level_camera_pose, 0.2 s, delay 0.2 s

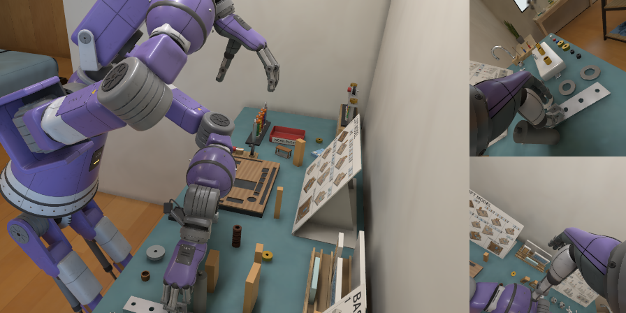R 38 248 817, 0 100 0, 97 0 -26, 96, tips 15 -12 123, 21 106 124, 4 106 125, -13 107 122. L -87 684 602, 0 100 0, 27 0 96, 37, tips 15 -21 124, 24 -74 125, 7 -73 125, -10 -40 66. Base. Camera 1552, 3 47 88, 100 -6 0
R510562454500600500597500474096t500500500i500500500m500500500r500500500 L478671401500600500527500596037t500500500i500500500m500500500r500500500 B500500500

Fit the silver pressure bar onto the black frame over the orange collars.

R509562454 L478678401500600500527500596037i500501500
